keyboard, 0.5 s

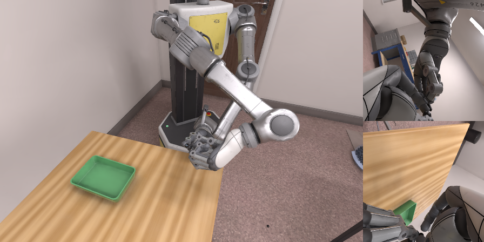R 27 405 360, -80 26 54, -42 41 -81, 1, tips 18 38 123, 19 63 123, 7 47 80, -11 43 71. L 19 418 379, -72 -38 -58, -63 1 77, 0, tips 17 -39 134, 18 -61 135, 7 -49 68, -11 -47 60. Camera 1273, 0 64 76, 100 1 0

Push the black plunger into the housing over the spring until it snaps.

R> x1 thumb 1 5 0 index 1 -4 0 L> x1
